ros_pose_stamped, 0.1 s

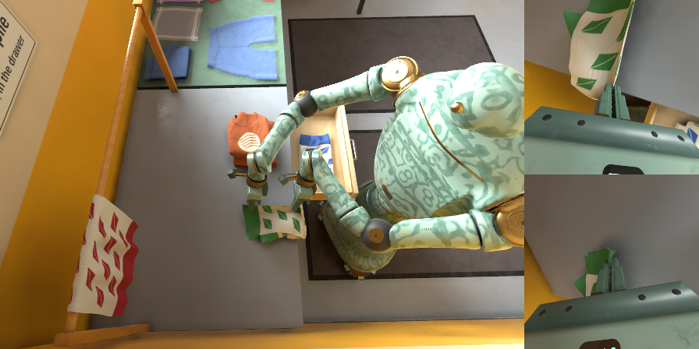R 608 -154 854, 31 33 -89, -34 -84 -43, 3. L 460 -95 852, 37 30 -88, -33 -84 -43, 3. Base. Camera 695 180 1896, -15 -38 -91, -92 39 -1
right_pose: {position: {x: 0.6078, y: -0.1541, z: 0.8539}, orientation: {x: -0.951, y: 0.207, z: -0.121, w: 0.197}}
right_gripper: {position: 0.0026}
left_pose: {position: {x: 0.4599, y: -0.0948, z: 0.8518}, orientation: {x: -0.947, y: 0.205, z: -0.155, w: 0.192}}
left_gripper: {position: 0.0031}
base: {forward: 0.0000, left: 0.0000, turn_left: 0.000}

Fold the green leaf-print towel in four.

right_pose: {position: {x: 0.6023, y: -0.1703, z: 0.8456}, orientation: {x: -0.951, y: 0.206, z: -0.121, w: 0.197}}
right_gripper: {position: 0.0000}
left_pose: {position: {x: 0.4532, y: -0.1108, z: 0.8448}, orientation: {x: -0.947, y: 0.205, z: -0.156, w: 0.190}}
left_gripper: {position: 0.0000}
